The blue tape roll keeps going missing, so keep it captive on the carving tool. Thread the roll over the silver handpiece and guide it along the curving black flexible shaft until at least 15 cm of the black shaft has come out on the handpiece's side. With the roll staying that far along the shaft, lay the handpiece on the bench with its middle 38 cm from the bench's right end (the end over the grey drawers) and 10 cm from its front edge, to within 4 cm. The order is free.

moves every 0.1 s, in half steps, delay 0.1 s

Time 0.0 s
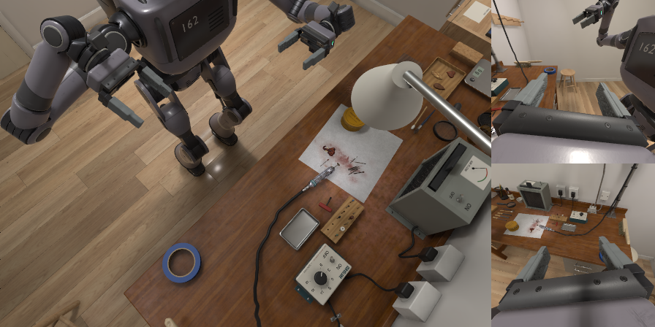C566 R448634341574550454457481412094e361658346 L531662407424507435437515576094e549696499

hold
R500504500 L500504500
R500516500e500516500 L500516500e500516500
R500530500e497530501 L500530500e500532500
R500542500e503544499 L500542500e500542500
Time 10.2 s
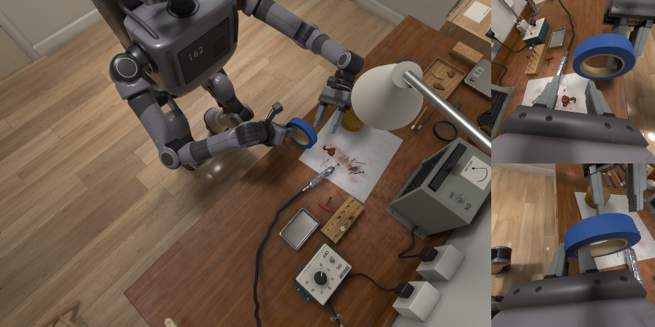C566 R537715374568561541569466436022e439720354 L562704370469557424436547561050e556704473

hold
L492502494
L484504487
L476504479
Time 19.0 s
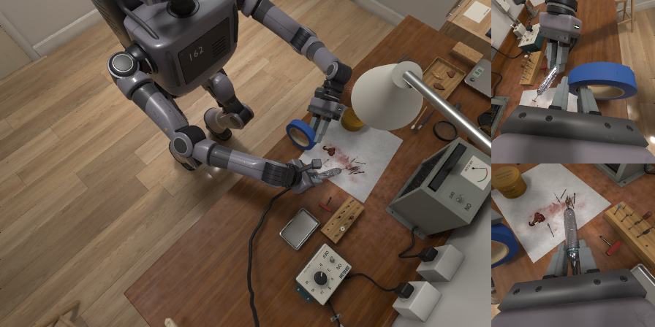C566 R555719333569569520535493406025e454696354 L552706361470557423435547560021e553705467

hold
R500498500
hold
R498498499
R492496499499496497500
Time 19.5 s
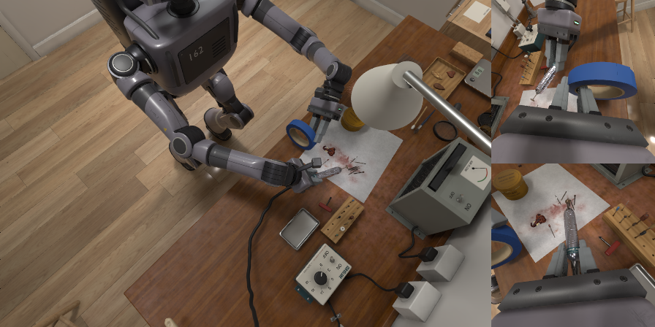C566 R555719333569569520535493406025e454696354 L552706361470557423435547560021e553705467

R481494494497490497500
R462490487493482495500
R447486481490476492500
R437484479487470488500
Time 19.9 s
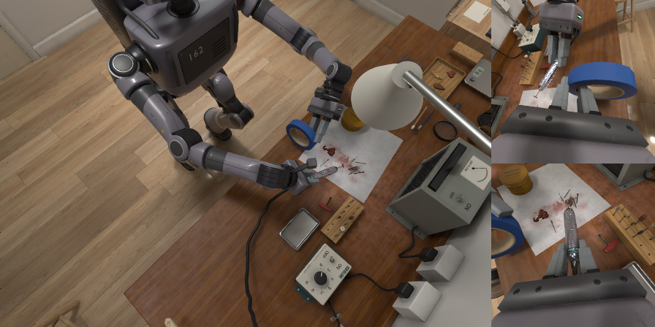C566 R549717331569568525544488411025e449699350 L552706361470557423435547560021e553705467

R434484477487468490500 L498500499
R428490475489468491500 L492500493500498500500
R423494473489470491500 L485502483498496499500
R415506470489472491500 L475506470497494497500
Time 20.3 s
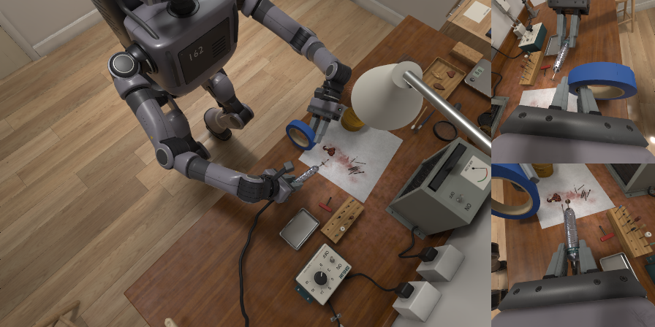C566 R536715326567566533560477423025e441700345 L552706360470557423435547560021e553705467

R410514467489474491500e445522482 L465510460497492497500
R408518467490476492500e448522485 L458510450497490497500
R413520469492478493500 L455510447494490498500
R434516475493482495500 L458510450494490498500
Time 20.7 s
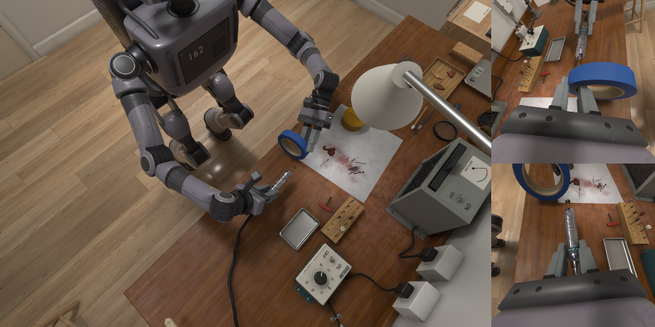C566 R514717318564565542573466441025e426705340 L543708350477555420432550554021e548706460

R459508483495488496500 L462510456496490498500
R481504492 L472504467497492497500
R493502497 L480502479
L491502490
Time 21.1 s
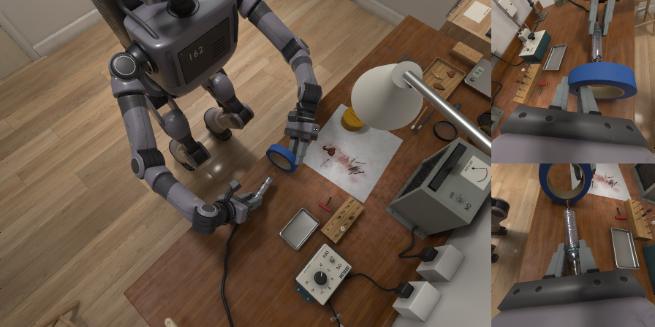C566 R506720315562564544576462448025e423706339 L536710341484553417430553548021e544707454

hold
hold
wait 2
L496500494
L491502485
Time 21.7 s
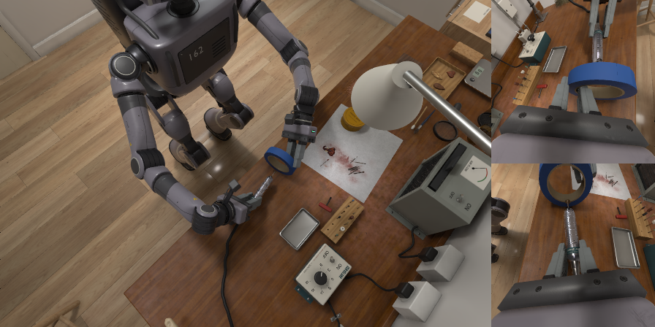C566 R506720315562565544576462448025e423706339 L535710341484553417430553548021e543707454

L484502472
L477504460
R498498499 L472504456
L471502456
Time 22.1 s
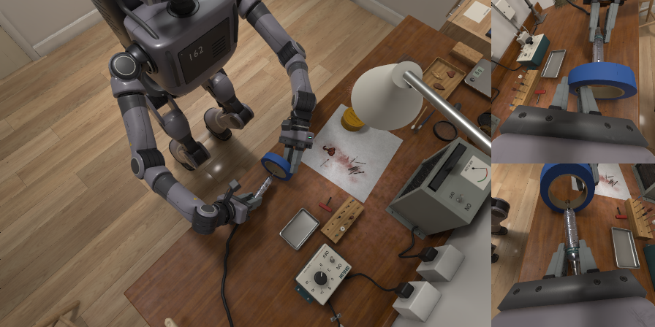C566 R506719315562565544576462448025e423706339 L532711335483554417430553548021e540705448

R499498502500500500500 L470502457
L468502457
L470500457
L471502460
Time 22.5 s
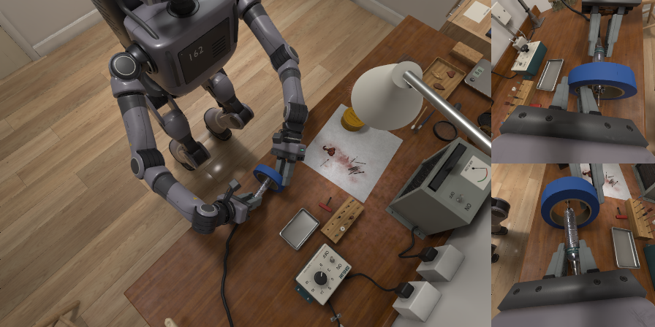C566 R506719315562565544576462448025e422706339 L525712325483553417430553548021e532701440

L477504467
L482506475
L489508485
L494508493500500500519
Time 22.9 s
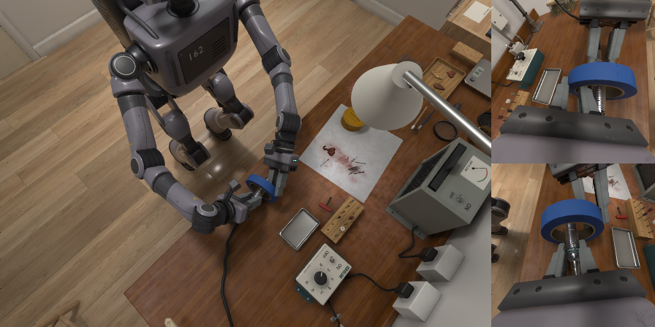C566 R506719315562565544576462448025e422706339 L520712317483553417430553548021e524697434

L497508497
hold
hold
hold
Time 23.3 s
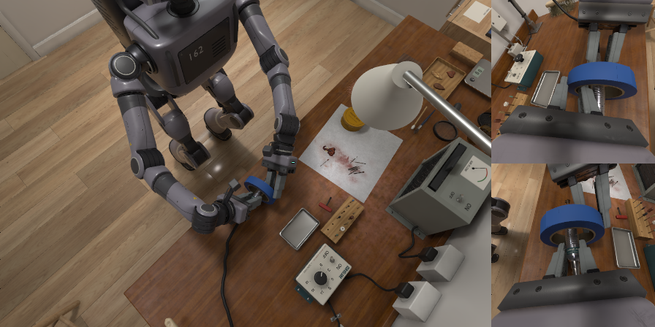C566 R505720315562565544577462448025e422706339 L519713316483553417430552548040e522696432

R500496500
L503502503
R500500500 L510500513e521506513
R500502500 L514496523500500500506
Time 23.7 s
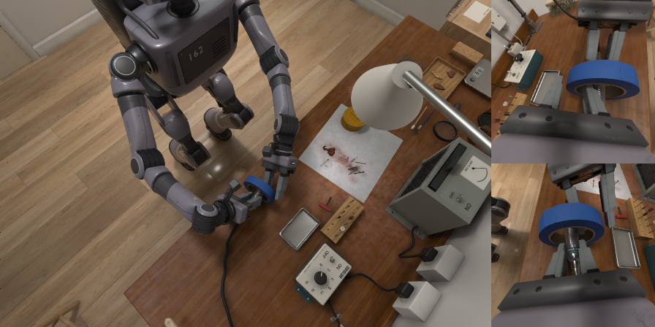C566 R505720315562565544577462448025e423706339 L519713317483553417430553548040e524697434

R500506500 L517492533501500503500
R498508499 L511492541505500509500
R500508500 L492498540513502516500
R500506500 L471504534519502523500
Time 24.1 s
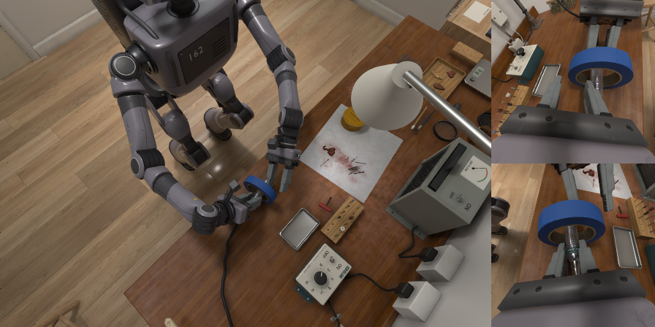C566 R505721315562565544577462448025e422707339 L522712324481555419428548549046e531700439

L464506524519502523500
L473504517515502517500
hold
L497500503
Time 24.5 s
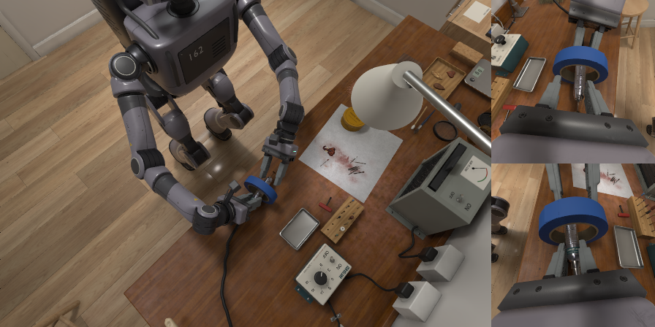C566 R506722315562565544576462448025e422707339 L516713329472561425423532555046e531701439

hold
L500500500
L499502497
L497508497
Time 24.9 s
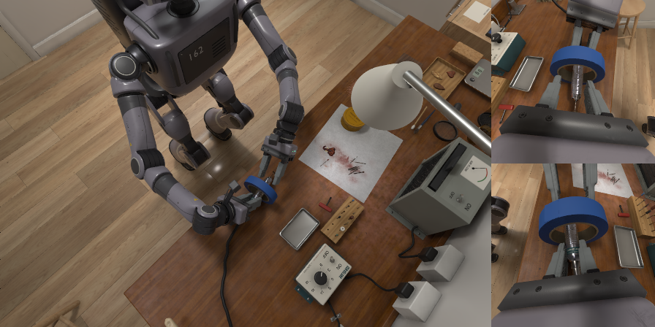C566 R505722315562565544576462448025e422707339 L516713329472561426423531555046e531701439

L498516495
L496528494
L496536494
L498532495
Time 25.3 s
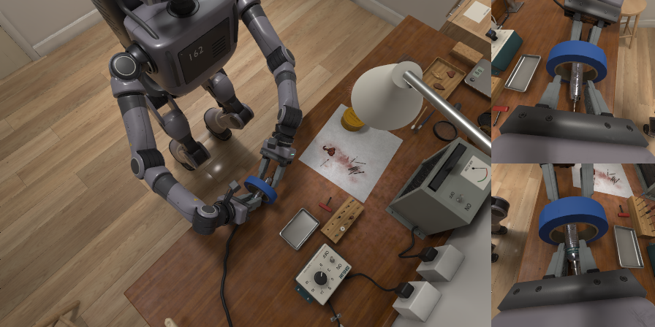C566 R505722315562565544576462448025e422707339 L515718328472561426423531555046e529702439

L499520497
L498510499
hold
hold
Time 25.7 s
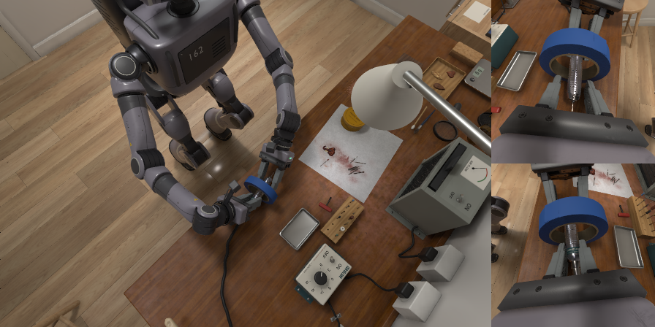C566 R505722315562565544576462448025e422707339 L515722327472561426423531555046e528704439

L500498500500500500460
L500498500500500500460
L500498500500500500460
hold
L500500500500500500469
hold
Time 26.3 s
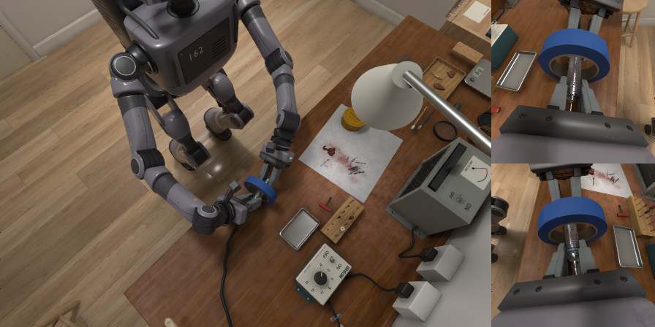C566 R506722315563565544576462447025e422707339 L515722327472561426423531555025e528704439

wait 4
R499500502499498502517
hold
L500500500500500500500
hold
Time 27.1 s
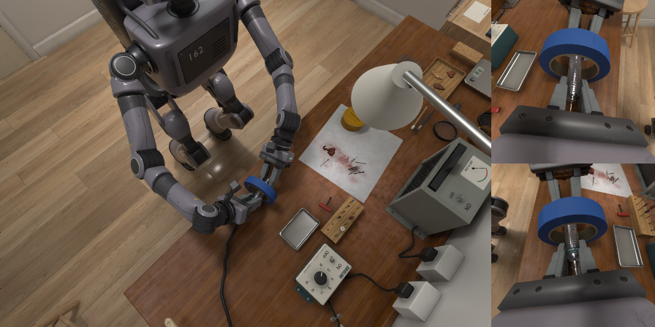C566 R506722315562565543576462447025e422707339 L515722327471561426423531555025e528704439

hold
hold
R499496497501500498500
R496486494499500493500
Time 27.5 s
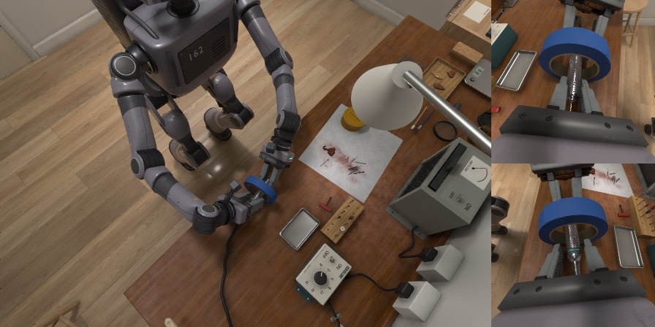C566 R506722315562565544577462448042e422707339 L515722327472561426423531555025e528704438

R496472488496500488500
R501462483494500482503
R513464479493500480500
R531476476493500480500
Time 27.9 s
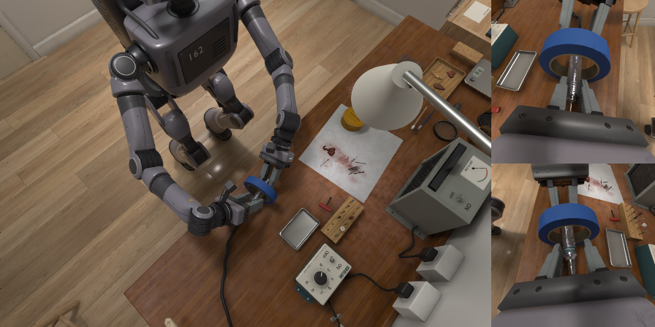C566 R505715312568560542572453449042e421705339 L515722327472561426422531555025e528704439

R538488481494500482500
R534494486495500487500 L497496501
R521496491497500492500
hold
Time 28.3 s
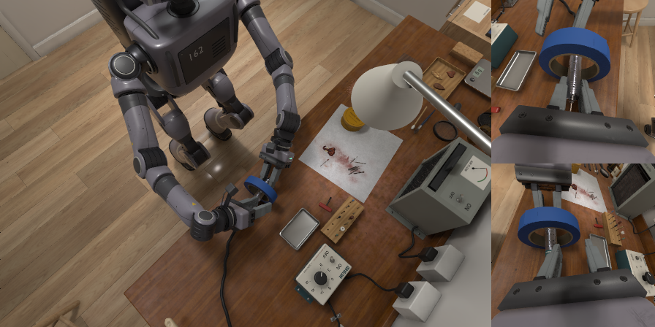C566 R512713309574553540567444451045e426703339 L515722327472561426423531556025e528704438

hold
R500500500
hold
R503500503
R507500509
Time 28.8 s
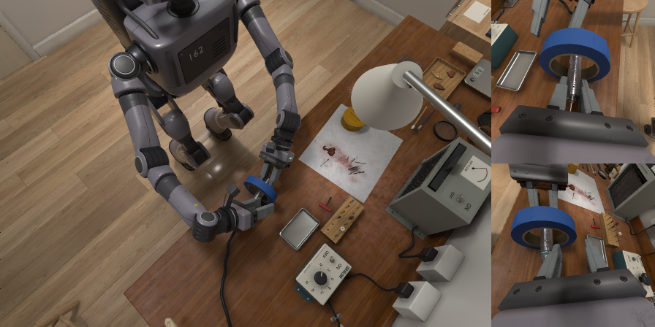C566 R513713308575553540566443452045e427703339 L515722327472561426423531555025e528704439

R514502519
R519504527
R519504527
R515502521
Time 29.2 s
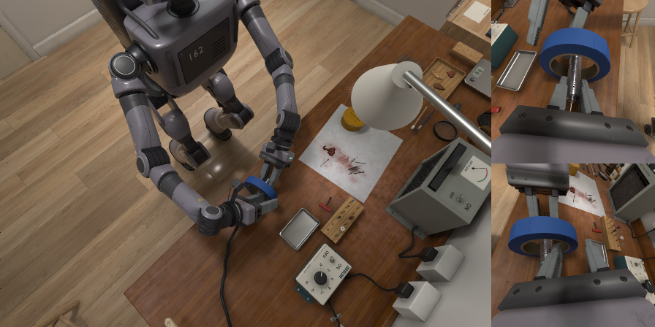C566 R516713313575553540566443452045e427705340 L515722327472561426423531555025e528704439

R509500515
hold
hold
R500500500501500498460
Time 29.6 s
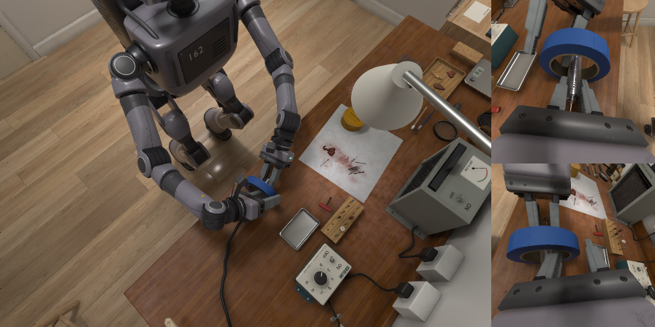C566 R518713315575553540566443451045e427706341 L515722327472561426423531555025e528704439

R500500500500500500460
R500500500500500500460
R500500500500500500467
hold
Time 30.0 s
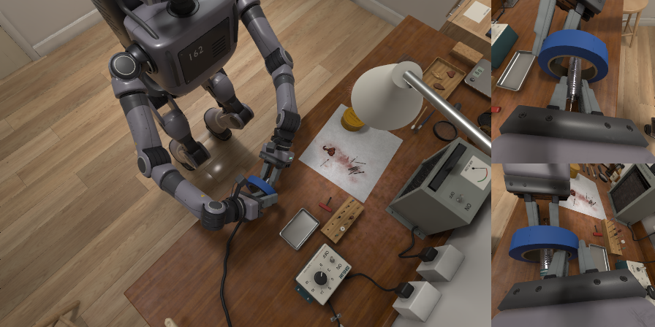C566 R518713315575552540566443451022e427706341 L515722328472561426423531555025e528704439

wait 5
R496502494497500501500
R489500485495500502500
R479496472487500505500
R471494460477500508500
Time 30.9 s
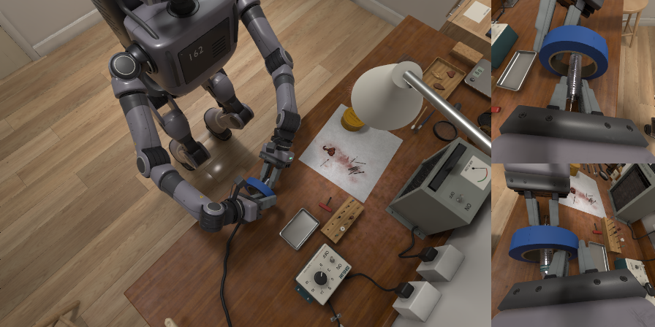C566 R517713313575554539566442453022e427705340 L515722327472561426423531555025e528704439

R465494453472498510500
R464494451469498513500
R463494448466500514500
R463496448464498513500 L498500499
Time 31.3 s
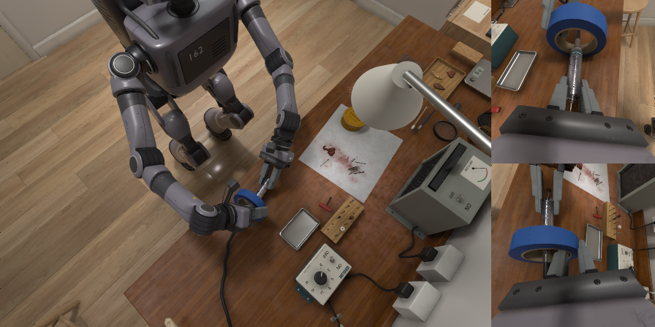C566 R509712303569568525572439467022e424700337 L515722327472561426423531555025e528704439

R461500447464496513500 L497502497499500502500
R459504447466496514500e487488495 L495502496
R457504446466496514500 L495504496
R457506446468496515500 L495506496502500501500
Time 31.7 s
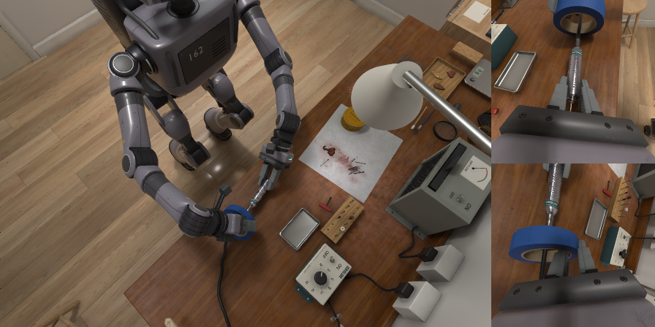C566 R500712291560579507579441485022e421695335 L514722327471561426423531555025e527704438

R458508444468496515500 L495506496
R461508443466496514500 L495506496501498503500
R461510443465494516500 L495508496
R461512443467494517500 L495508496
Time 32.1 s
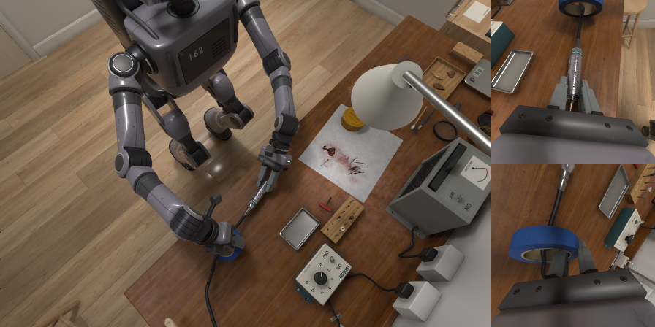C566 R491714278551585488586449502022e417693334 L513724326471561427422529555025e526704437

R461514441469494518500 L497506497502500501500
R464516440469492518500 L496504498
R465516443469492518500 L498502499
R467514448472494516500 L498504499
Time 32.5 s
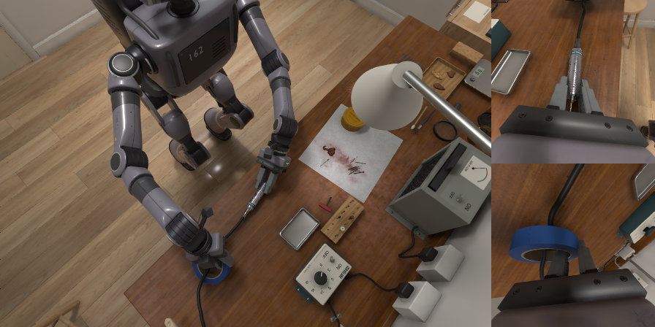C566 R481718264539586468592466520022e414691333 L512726325470562427422528556025e524704436

R477508460478496512500 L499504497
R486504475486498507500 L500502500499500502500
R494502489494498504500 L500500500
R497500497497500501500
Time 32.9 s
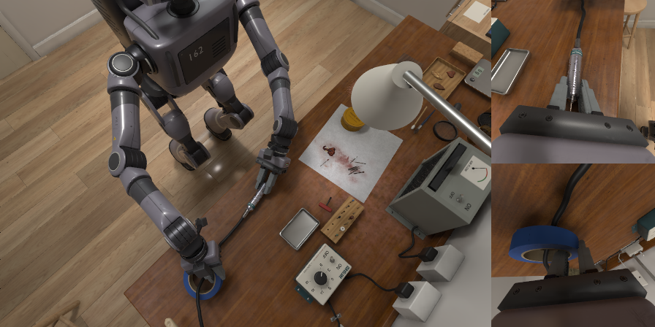C566 R478720257534584459593474525022e413691333 L512726325470562427422528556025e524704436

hold
R499500502
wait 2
R499504502498500504500
R501510503495500507500
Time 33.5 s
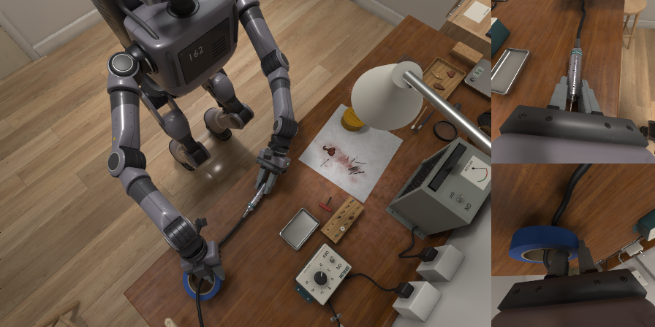C566 R478720257534584458593475526022e413691333 L512726325470562427422527556025e524704436

R501516503489498511500
R500518504488498514500
R498514504491500511500
R498510504493500508518 L500500500500500500517
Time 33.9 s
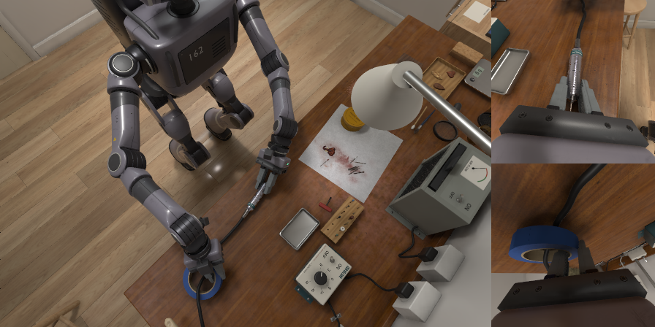C566 R478723258528584453595484528022e412693333 L512726325470562427422527556025e524704436

R499506502
hold
hold
L497504501
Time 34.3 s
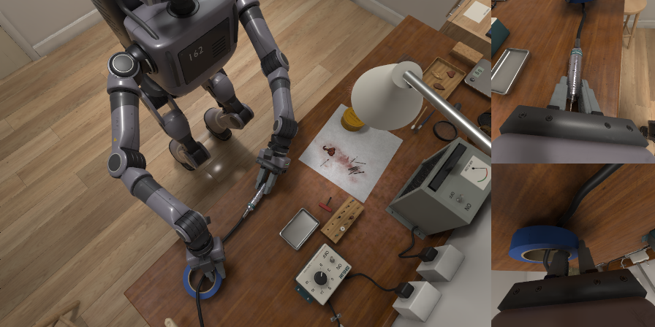C566 R477725258525583450595488528034e412694333 L512726325470562427422528556041e524703436

hold
hold
hold
hold
R498492504 L499496502
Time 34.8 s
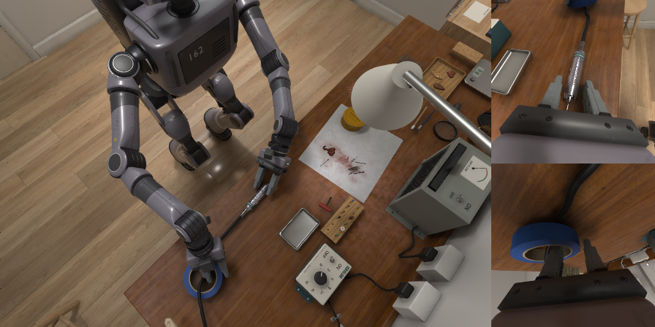C566 R477725258525583450595488528040e412694333 L512726325470561427422528555042e524703436

R496480509500500500512 L500486506
R494466515502502501500 L505466515e523494514
R493458523506504500500e496492498 L508454527e534496523
R499460534514508497500 L512450550e548506535
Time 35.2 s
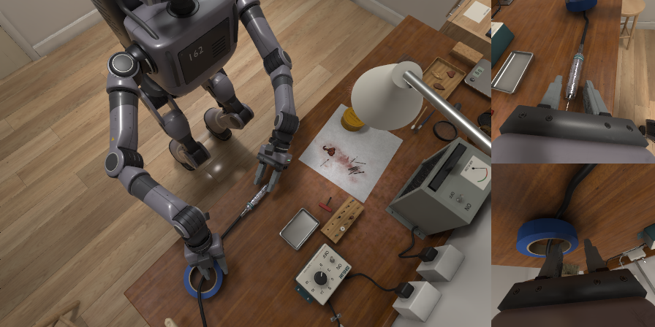C566 R477719261525584451595488527052e410692333 L513721327470562427422528555042e527703437

R510470543523514496500 L515452569
R523478550532518496500 L518458583
R527486554539522494500 L517460591
R529488555542526493500 L518460594
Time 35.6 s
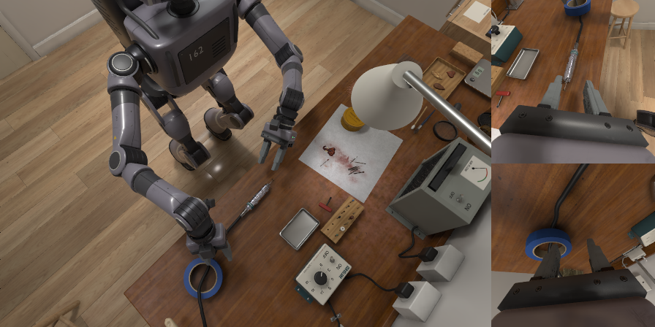C566 R480713273523592469597479510052e417688333 L517709346470562427422528555042e541707450

R531488556544526494500 L518462594
R530492558542524493500 L517462591
R532496559542524491500 L515466584e537500558
R533506561542524491500 L512474561
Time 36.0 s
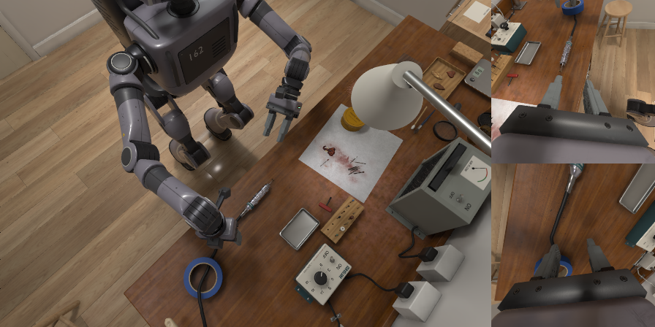C566 R487711284524597492596475486052e424684334 L520702364471562427422528555042e548709461

R538512565542524493500 L508482538
R537518567542524493500 L503492519
R539518568542524493500
R540518566542524493500
